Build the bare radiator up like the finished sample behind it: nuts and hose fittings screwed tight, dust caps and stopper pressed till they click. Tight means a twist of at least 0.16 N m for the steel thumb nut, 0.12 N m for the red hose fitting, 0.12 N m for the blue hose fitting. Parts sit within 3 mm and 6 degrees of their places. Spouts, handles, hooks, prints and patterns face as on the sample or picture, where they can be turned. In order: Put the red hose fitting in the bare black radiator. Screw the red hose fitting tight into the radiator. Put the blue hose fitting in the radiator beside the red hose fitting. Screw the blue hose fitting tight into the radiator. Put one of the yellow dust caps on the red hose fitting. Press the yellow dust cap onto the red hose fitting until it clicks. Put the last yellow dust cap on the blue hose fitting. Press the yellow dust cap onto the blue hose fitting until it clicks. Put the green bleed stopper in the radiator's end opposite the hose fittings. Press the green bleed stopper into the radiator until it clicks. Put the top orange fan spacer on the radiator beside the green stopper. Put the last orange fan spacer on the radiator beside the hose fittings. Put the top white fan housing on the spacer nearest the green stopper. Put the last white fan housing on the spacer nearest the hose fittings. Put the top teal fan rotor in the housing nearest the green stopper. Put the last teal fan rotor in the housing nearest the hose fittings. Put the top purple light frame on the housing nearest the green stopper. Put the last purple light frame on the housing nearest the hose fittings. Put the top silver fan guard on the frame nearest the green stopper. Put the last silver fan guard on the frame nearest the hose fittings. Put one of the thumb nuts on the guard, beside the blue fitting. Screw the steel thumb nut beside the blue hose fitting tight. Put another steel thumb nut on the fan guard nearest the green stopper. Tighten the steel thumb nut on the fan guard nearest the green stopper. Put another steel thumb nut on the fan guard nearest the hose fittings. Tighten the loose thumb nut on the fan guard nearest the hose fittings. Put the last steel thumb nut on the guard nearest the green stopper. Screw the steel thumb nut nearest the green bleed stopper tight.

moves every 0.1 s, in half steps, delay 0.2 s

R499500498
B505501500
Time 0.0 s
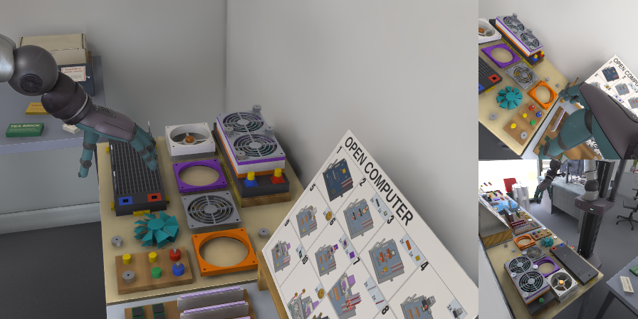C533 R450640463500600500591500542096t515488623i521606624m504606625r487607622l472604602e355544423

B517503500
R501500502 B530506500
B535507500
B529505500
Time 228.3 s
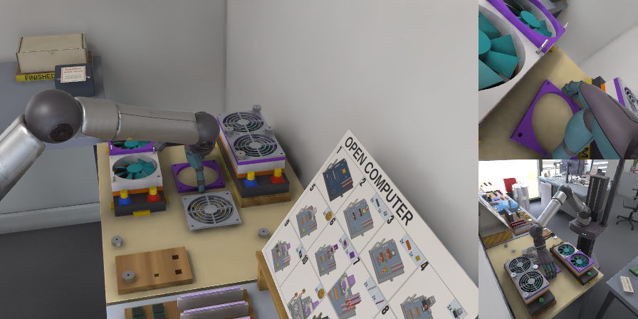C533 R479709555508600504476498597096t515475616i521617617m504619618r487619614l472616594e420625478

Ri500495503m500495503r500495503l500495503
Ri500501500m500495503
Rt501501500i500499500m500499500r500496503l500497502
Rt500505501i500497500m500499499
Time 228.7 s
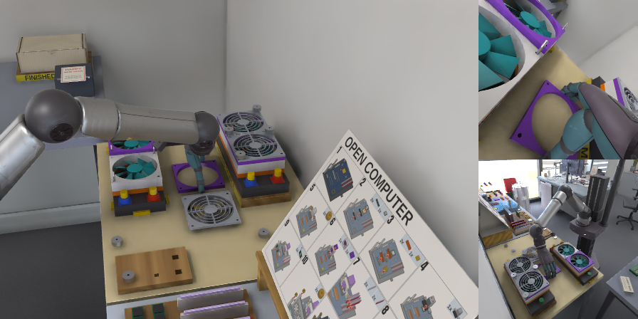C533 R479708555508600504476498597096t514478618i521613620m504614622r487612618l472608599e420624478

Rr500498501
R498494497t500506502i500496502m500497501r500496501l500498502
R499480498
R499460498i500495502
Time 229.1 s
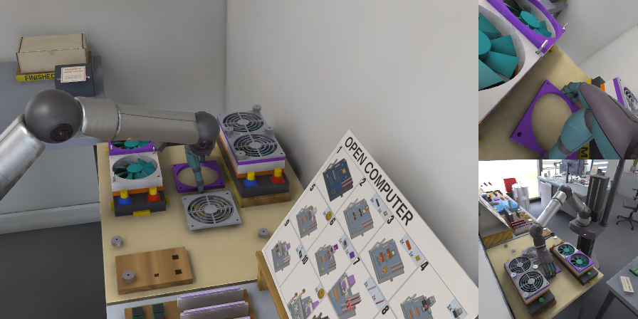C533 R479709555508600504476498597096t515480618i521612620m504613621r487612620l472606601e420625478

R499434498t498504501i500495502r500497501
R499408498502502499500
R496382498502504499500
R488378494501512502500
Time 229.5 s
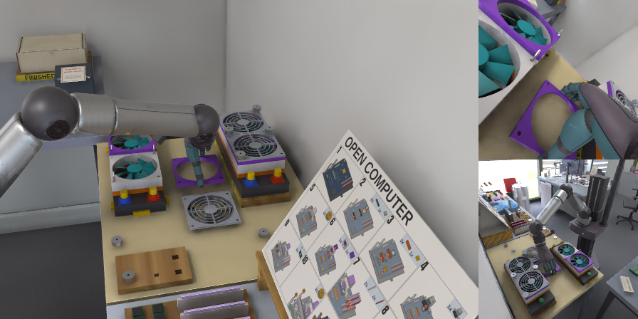C533 R479702555508600504476498597096t516481619i521613620m504612622r487611620l472605602e419623477

R475390491501526502500
R465420487500538503500
R458452485500546503500
R456474483500548503500
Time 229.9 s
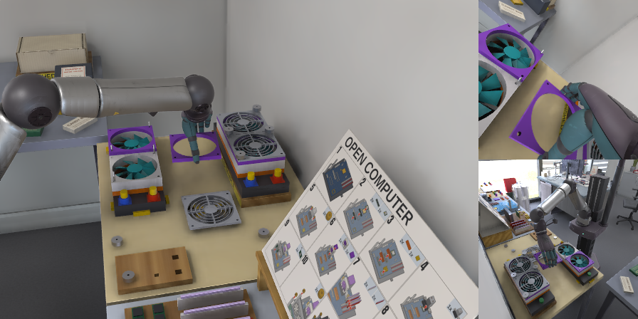C533 R477684555508600504485497599096t516481619i521613620m504612622r487611620l472605602e412616476

R456488483500548503500
R456492483501548502500t497503501i500495502r501496501
R456496483500548500500
R456496483500550500500
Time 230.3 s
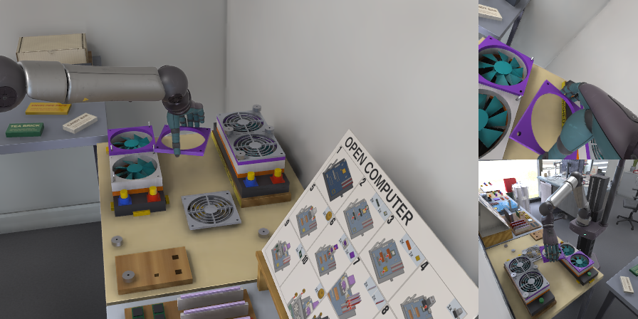C533 R471679553507600502508497600096t516481619i521613620m504612622r487611620l472605602e400607473

R456494483500550500500
R455494482500550500500
R455494482500548500500
R456494483498548501500
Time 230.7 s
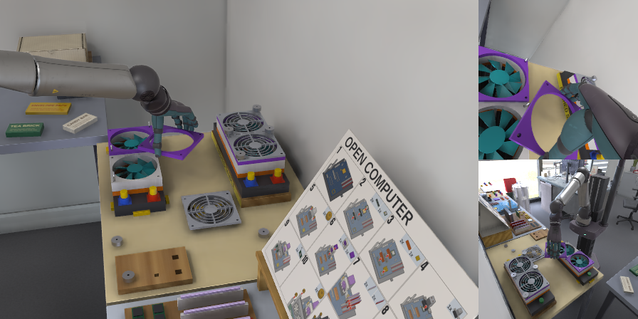C533 R463679550507600500539497592096t514480619i521612621m504612622r488611620l472605602e387601472

R456494483498548501500t499505501m500499500r500498501
R455494485500550500500
R455494485499550498500
R455494485499550498500r500496501
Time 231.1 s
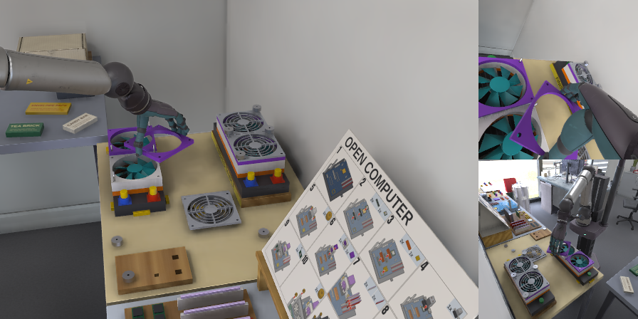C533 R456678547506600497563498578096t514481619i521612621m504612622r488612620l472605602e376597472

R456496483499550498500
R459496484499550498500
R459500484499550498500
R465506487499548498500t500503501
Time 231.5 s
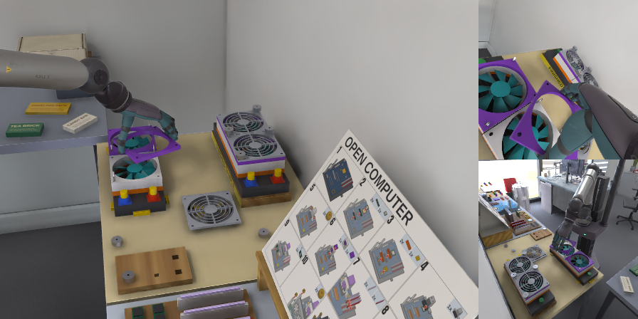C533 R450678545506600495580498560096t514481619i521613620m504613622r487612620l472605602e367596471

R471516489499546498500
R481520492499538498500
R489522493499530498500
R493516495499520498500
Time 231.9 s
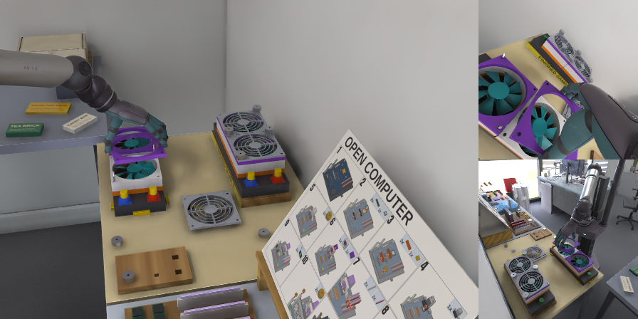C533 R443680543505600493594498534096t515481619i521612620m504613622r487611619l472605602e363595471

hold
hold
hold
hold
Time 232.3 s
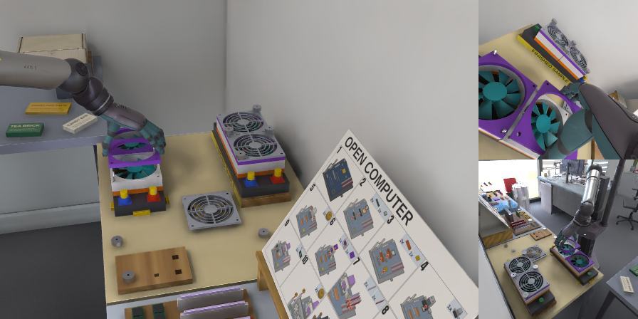C533 R442682542505600492597497523096t515481619i521612620m504613622r487611619l472605602e363596474

R500506497506498501500t498504501
R500512497508496501500
R501520494508496501500
R499522496
R499528496
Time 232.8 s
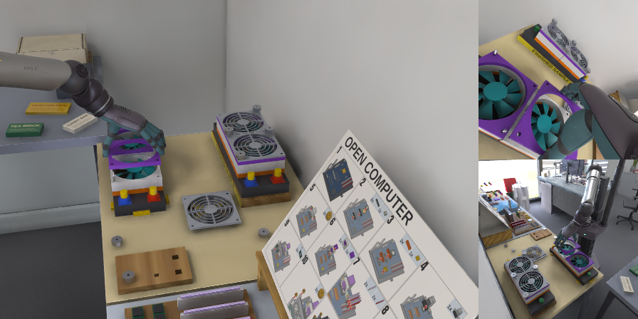C533 R442683542504600493597497523096t515481619i521612620m504613622r487611619l472605602e363596473

R500530497
R500532497
R499530498
R499520498
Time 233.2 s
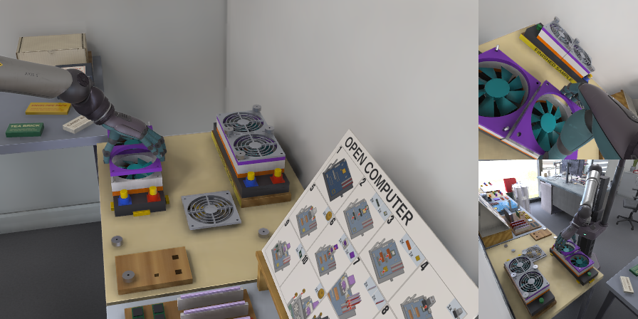C533 R443688542504600496597497524096t515481619i521612620m504613622r487611619l472605602e364596474

hold
hold
hold
Rt499503501i500496501r501497501
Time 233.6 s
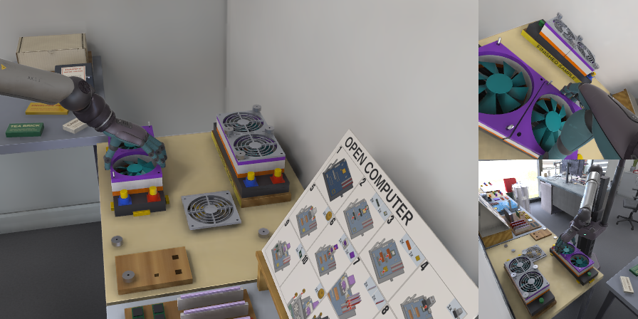C533 R443692542504600496597497525096t515481619i521612620m504613622r487611619l472605602e364596477

Rt500501500i500499500m500499500r500499500
Rt500499499i500501499m500501499r500501499l500501499
Rt501497498i500504498m500504498r500503498l500503498
Rt500496499i500504498m500504498r500504498l500504497
Rt500497499m500503498
Rt499499499i500502498m500502498r500505496l500508494
